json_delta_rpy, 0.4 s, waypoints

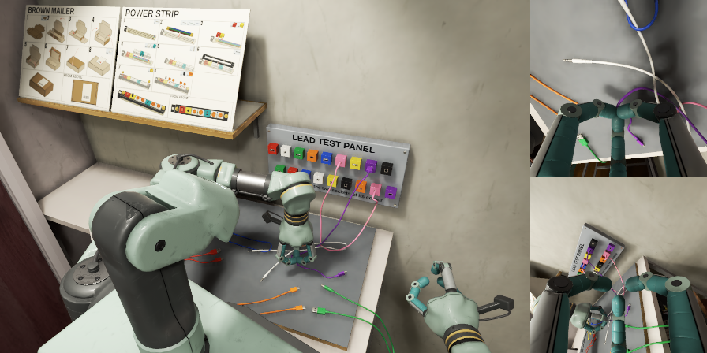R 522 -172 184, 84 52 -12, -10 -6 -99, 22, tips 0 -19 132, 16 10 133, -16 9 132. L 495 151 58, 0 0 -100, 84 54 0, 0, tips 0 6 132, 7 -7 134, -4 -4 133. Base. Camera -78 -221 799, 65 52 -56, 60 -80 -6

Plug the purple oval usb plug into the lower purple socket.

{"right": {"position": {"x": 0.1, "y": -0.1, "z": 0.0}, "thumb": {"thumb_x": 0.0, "thumb_y": -0.8, "thumb_z": 0.1}, "index": {"index_x": 0.0, "index_y": -0.1, "index_z": 0.1}, "middle": {"middle_x": 0.1, "middle_y": -0.1, "middle_z": 0.1}}, "left": {"position": {"x": 1.2, "y": 10.7, "z": -37.0}, "rotation": {"roll": 0.1, "pitch": -0.6, "yaw": 4.0}, "thumb": {"thumb_x": 0.0, "thumb_y": -6.5, "thumb_z": -4.5}, "index": {"index_x": -10.1, "index_y": 8.5, "index_z": -8.8}, "middle": {"middle_x": 8.6, "middle_y": 5.3, "middle_z": -8.0}}, "base": {"forward": 0.0, "left": 0.1, "turn_left": 0.0}}
